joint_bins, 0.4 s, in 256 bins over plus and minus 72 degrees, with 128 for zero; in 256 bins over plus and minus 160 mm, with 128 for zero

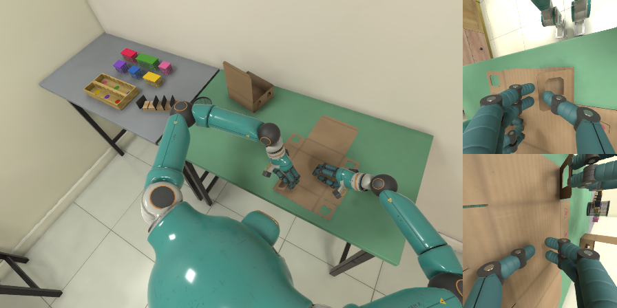R joints 71 55 -69 92 -57 44 121, 490 -32 926, 2 79 -61, 1 61 79, 14, tips 0 -16 144, 12 16 147, -12 16 147. L joints 83 57 -71 115 -83 65 157, 387 44 952, -5 -40 -92, 9 91 -40, 11, tips 0 12 144, 12 -16 147, -12 -16 147. Torso joints 481. Base. Camera 9 -125 1811, 35 41 -84, 62 -77 -13

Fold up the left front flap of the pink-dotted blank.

128 128 128 128 128 128 128 67 128 128 128 128 128 128 128 128 128 130 140 132 133 138 128 126 32 128 132 129 128 128 128 128 128 128 128 128 128 128
